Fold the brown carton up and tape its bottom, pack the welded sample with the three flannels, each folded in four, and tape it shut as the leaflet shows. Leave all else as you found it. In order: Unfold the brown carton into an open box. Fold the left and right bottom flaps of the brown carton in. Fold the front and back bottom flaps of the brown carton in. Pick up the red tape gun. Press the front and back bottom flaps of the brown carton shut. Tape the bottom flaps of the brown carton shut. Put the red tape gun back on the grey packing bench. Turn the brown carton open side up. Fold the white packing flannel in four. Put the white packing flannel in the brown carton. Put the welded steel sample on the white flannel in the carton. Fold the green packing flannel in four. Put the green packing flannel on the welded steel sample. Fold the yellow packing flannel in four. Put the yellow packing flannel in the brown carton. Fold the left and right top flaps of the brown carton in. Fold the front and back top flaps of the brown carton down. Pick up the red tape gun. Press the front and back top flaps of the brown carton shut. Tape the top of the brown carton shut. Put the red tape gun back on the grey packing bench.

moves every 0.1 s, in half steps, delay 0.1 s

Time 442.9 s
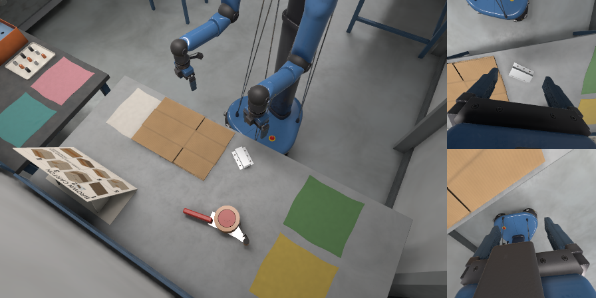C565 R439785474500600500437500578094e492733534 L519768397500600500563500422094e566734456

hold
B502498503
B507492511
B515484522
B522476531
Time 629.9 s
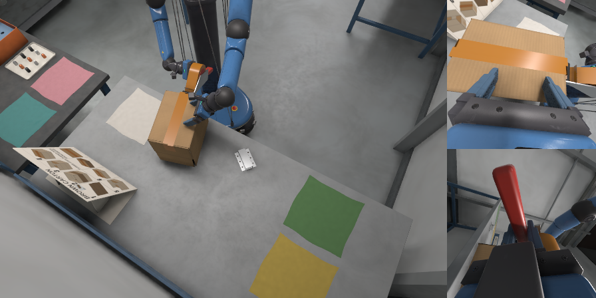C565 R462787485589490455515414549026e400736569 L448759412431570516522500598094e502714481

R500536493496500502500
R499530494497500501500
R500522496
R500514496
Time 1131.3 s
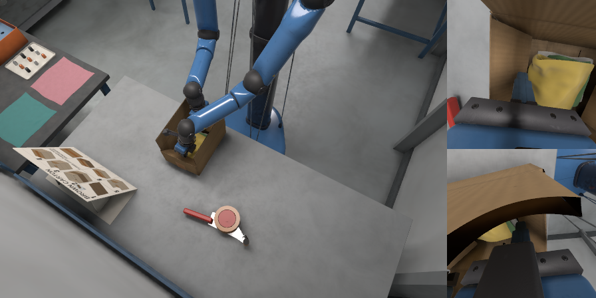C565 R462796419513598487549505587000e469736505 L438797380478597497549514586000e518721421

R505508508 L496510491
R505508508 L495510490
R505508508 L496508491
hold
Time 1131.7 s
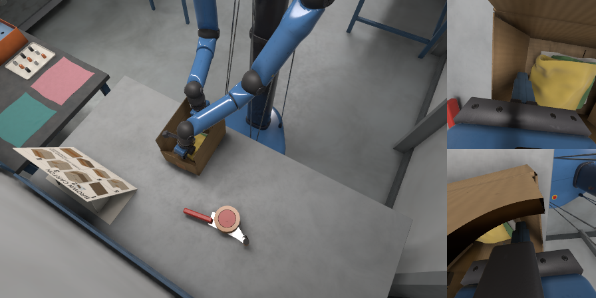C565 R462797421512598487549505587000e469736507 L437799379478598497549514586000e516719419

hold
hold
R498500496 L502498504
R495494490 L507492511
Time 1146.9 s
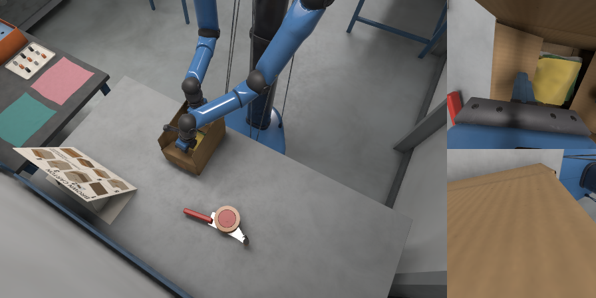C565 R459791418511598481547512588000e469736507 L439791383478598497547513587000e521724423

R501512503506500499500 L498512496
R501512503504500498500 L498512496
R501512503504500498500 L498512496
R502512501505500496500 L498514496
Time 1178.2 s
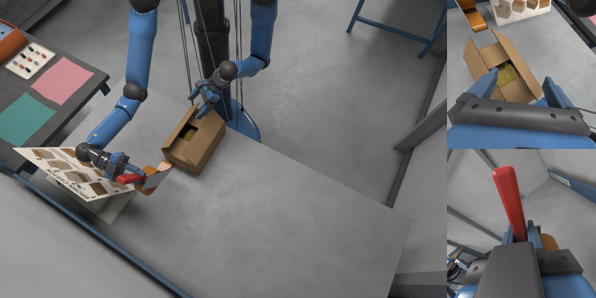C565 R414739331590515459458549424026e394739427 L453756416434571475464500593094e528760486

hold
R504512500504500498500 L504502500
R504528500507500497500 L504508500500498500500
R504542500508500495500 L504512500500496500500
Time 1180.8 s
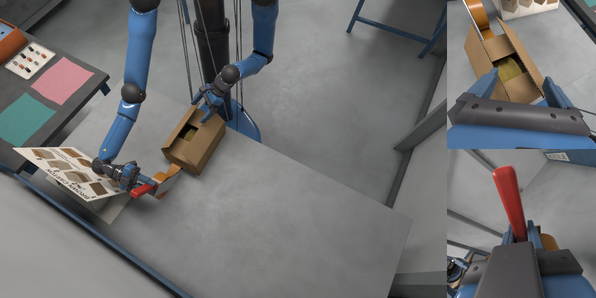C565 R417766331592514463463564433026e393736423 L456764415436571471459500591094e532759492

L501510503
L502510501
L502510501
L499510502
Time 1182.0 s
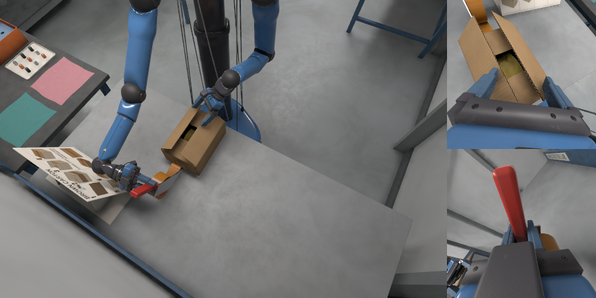C565 R417766331592514463463564433026e393736423 L456771415436571471459500591094e534759495

L501512503
L501514503500502500500
L502516501
L500516500
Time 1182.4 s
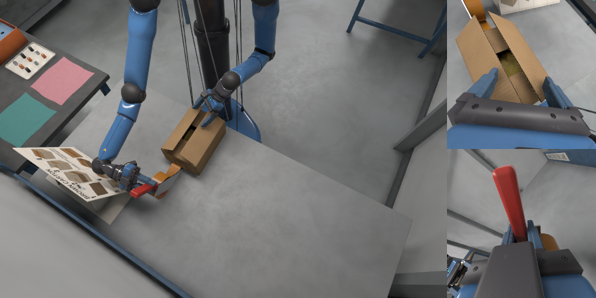C565 R417766331592514463463564433026e393736423 L456773416435570472460500592094e534758496

L500516500501502498500
L502516501
L502516501
L502516501
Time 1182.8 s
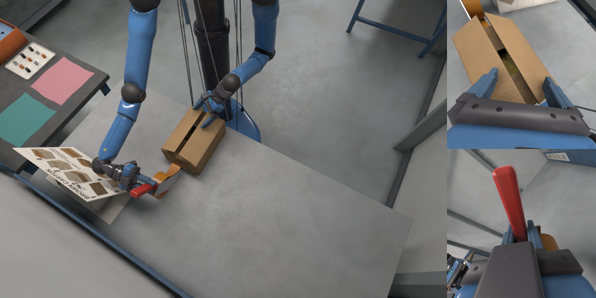C565 R417766331592514463463564433026e393736423 L456775416434570472461500592094e534758497

L502516501501502498500
L502518501
L503518499
L503518499501502498500
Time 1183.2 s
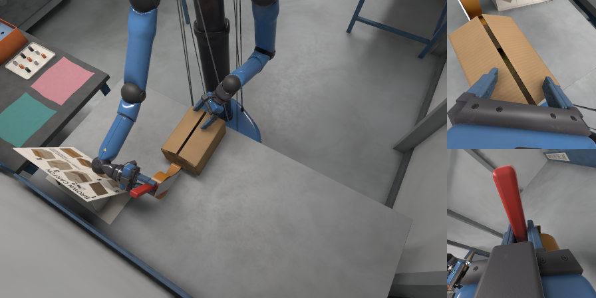C565 R417766331592514463463564433026e393736423 L456777416434570473462500593094e535758497

L503518499
L501518498
L501518498
L503516499501500498500
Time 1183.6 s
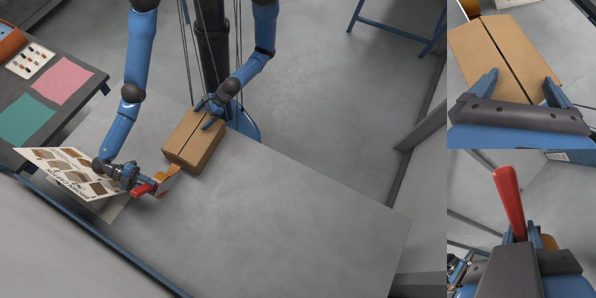C565 R417766331592514463463564433026e393736423 L456780416433570474463500593094e535758498

hold
hold
hold
R503498502 L503512499
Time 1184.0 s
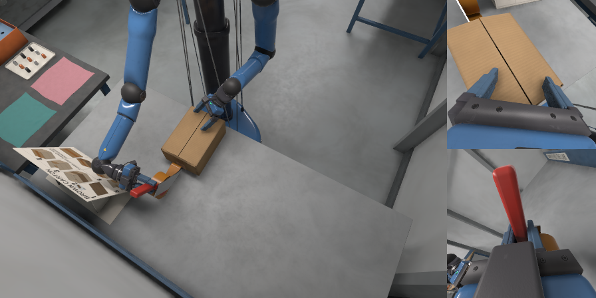C565 R417766331592514463463564433026e393736423 L456780416433570474463500593094e535758498

R504498505
R505500508 L504514498
R505498510
R507498511 L503512499
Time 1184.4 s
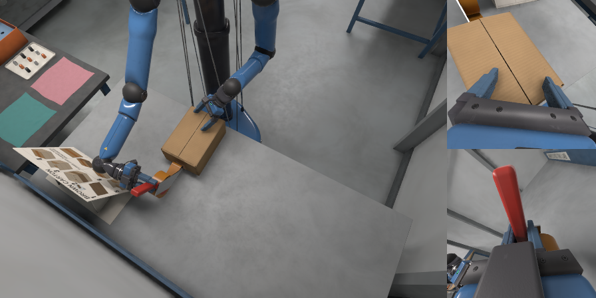C565 R418766332592514463463564432026e394737425 L456781416433570474464500593094e535758498

R508498510
R508500510
R505500510
R505498510
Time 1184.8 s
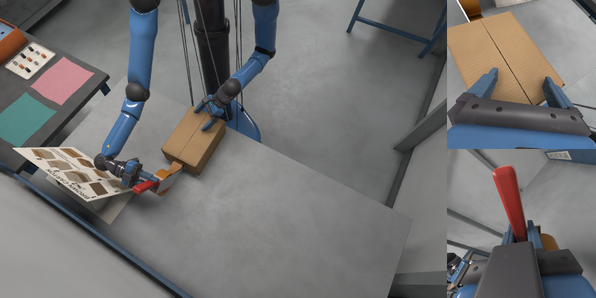C565 R419766334591514462462562432026e396740428 L456782416433570474463500593094e535758498

R505498510
R506500509
hold
R504494505
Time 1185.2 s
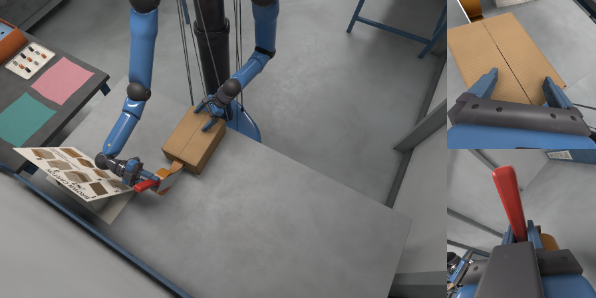C565 R419766335591514462462562431026e396742430 L456782415433570474463500593094e535758498

R502490504
R502486504
R504484505504500498500
R504482505
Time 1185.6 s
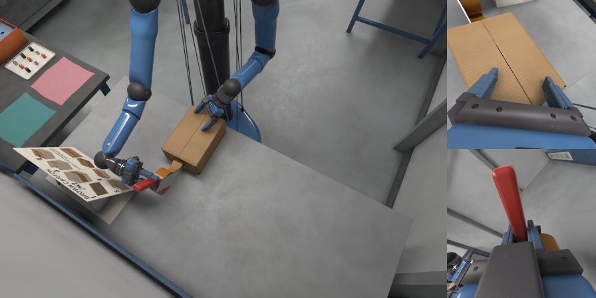C565 R419764335591514462462562431026e396742430 L456782415433570474463500593094e535758498

R504482505502498497500
R504482505
R504482505504500498500
R504486505504500498500
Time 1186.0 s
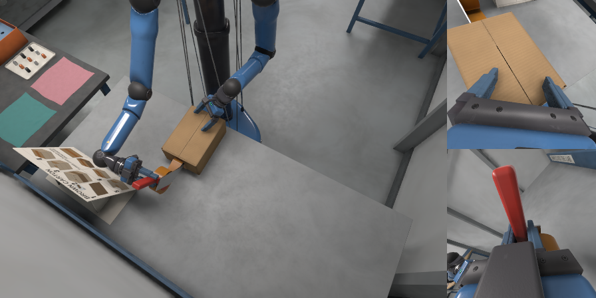C565 R420760336591514462462561430026e397743431 L456782415433570474463500593094e535758498

R502488504
R502492504
hold
hold
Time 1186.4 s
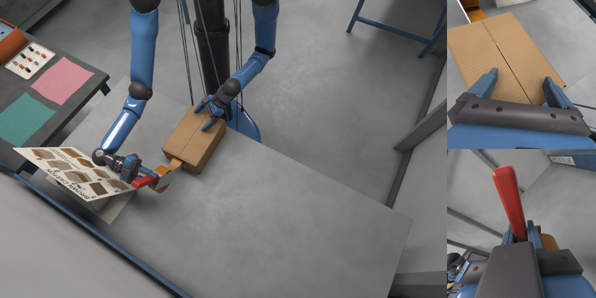C565 R420758336591514462461560430026e397743432 L456782415433570474463500593094e535758498

R504494505504500498500
R505486508501500498500 L502510501
R505478510500500500500
R506474513499500502500 L501510503
R507470516497500501500
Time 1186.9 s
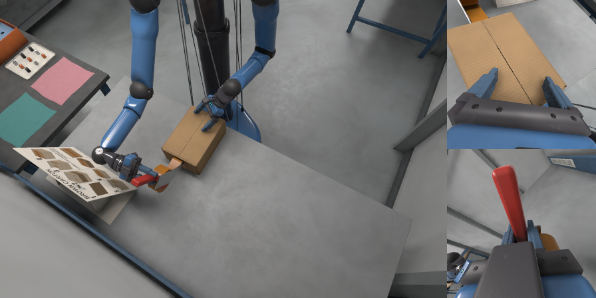C565 R420756337591515461460558429026e398744434 L456782415433570474463500593094e535758498

R510466518494500501500
R513466520492498502500
R514466523491498504500
R515470526488500504500
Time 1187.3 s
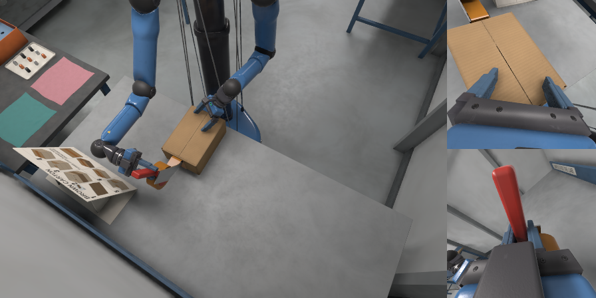C565 R422749340590515460458550424026e399747437 L456782415433570474463500593094e535758498

R518474528487500506500
R519476530486500508500
R517476529487500506500
R519478530487498506500
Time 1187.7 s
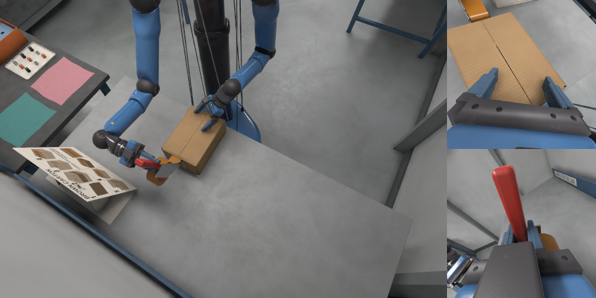C565 R425743346589517457454535418026e402751443 L456782415433570474463500593094e535758498

R518480532486498508500
R518482532486500508500
R519484533484500507500
R519486533484498507500
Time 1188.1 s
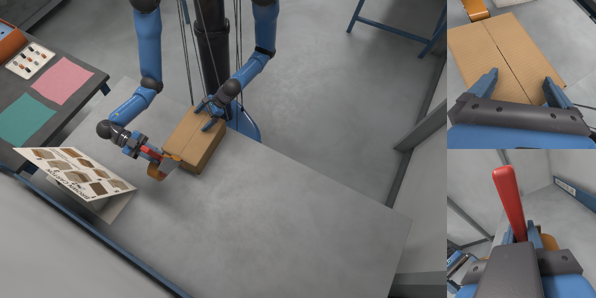C565 R428739352587518455452520415026e405754449 L456782415433570474463500593094e535758498

R519488533486498508500
R519488533486500508500
R519490533487500506500
R519492533487498506500
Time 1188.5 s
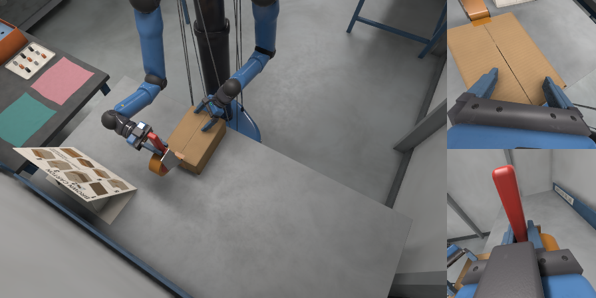C565 R432736359586518452451503413026e408756456 L456782415433570474463500593094e535758498

R519494533486498508500
R519494533486500508500
R518496535487500506500
R518496535487500506500
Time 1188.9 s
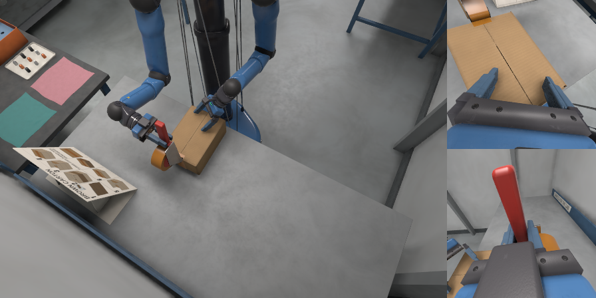C565 R436735367585517450452488413026e411758464 L456782416433570474463500593094e535758498

R519498533486500508500
R519500533486498508500
R519500533487498506500
R519502533486500508500
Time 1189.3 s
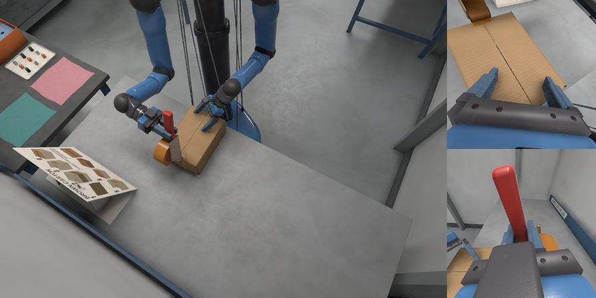C565 R440734374584517448453472416026e415760472 L456782415433570474463500593094e535758498

R519506533486500508500
R519508533486500508500
R519508533486500508500
R518508532490500505500
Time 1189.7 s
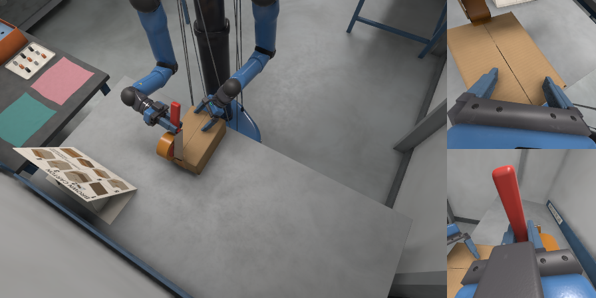C565 R444735381582516445456457421026e418760482 L456782416433570474463500593094e535758498

R518508532492498505500
R518510532493498503500
R518510532493500503500
R518510532496500502500
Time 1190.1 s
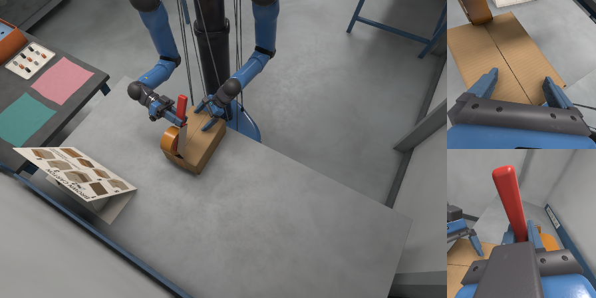C565 R448737389582514444459447426026e421759492 L456782416433570474463500593094e535758498

R518510532496500502500
R518510532495500504500
R517510529496500502500
R516510527496500502500
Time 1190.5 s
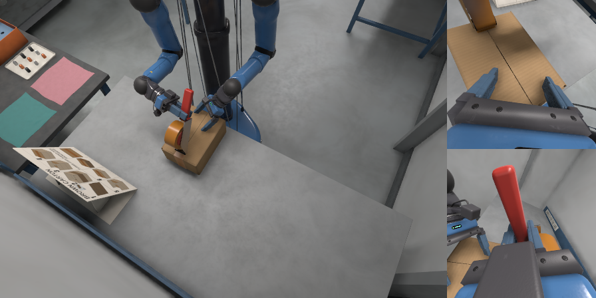C565 R453738396581514443461441430026e423757502 L456782416433570474463500593094e535758498

R513508525497500501500
R510506518498500499500
R507504511500500500500
R504504505
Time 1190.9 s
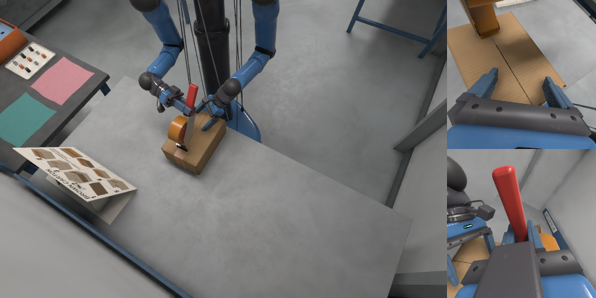C565 R455739402581513442462437433026e424755510 L456782416433570474463500593094e535758498

hold
hold
L501504498
L503498499
L507486497500502500500
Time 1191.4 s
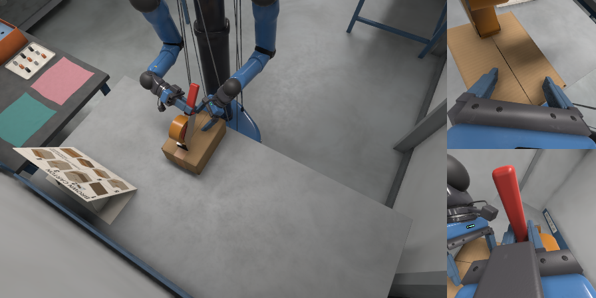C565 R456740403581513442463436433026e424754512 L456782416433570474463500593094e535758498

L511478493499506502500
L516484486500516500500
L520494479500526500500
L524498477501528498500
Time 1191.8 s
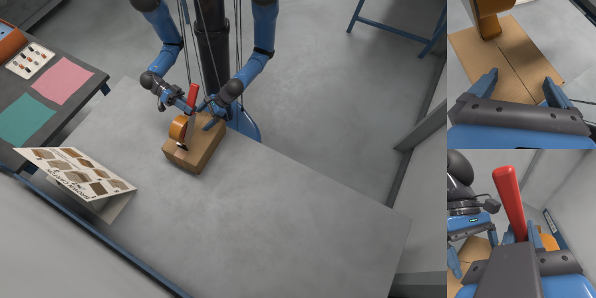C565 R456740403581513442463436433026e424754512 L459779414432570478469500595094e532759497

L524500477501530498500
L521500478500530500500
L516500477500528500500
L510500476499528497500
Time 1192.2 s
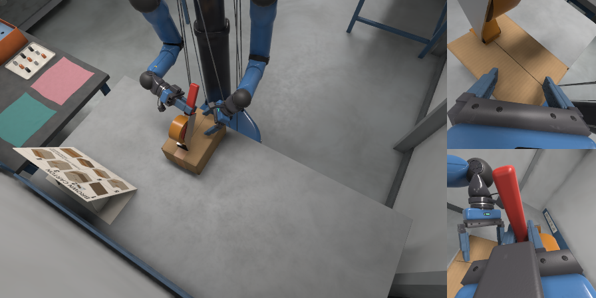C565 R456740403581513442463436433026e424754512 L464778409429570494491500600094e527760487

L506500475499530497500
L503502476500530500500
L500502477500528500500
L499500476500528500500
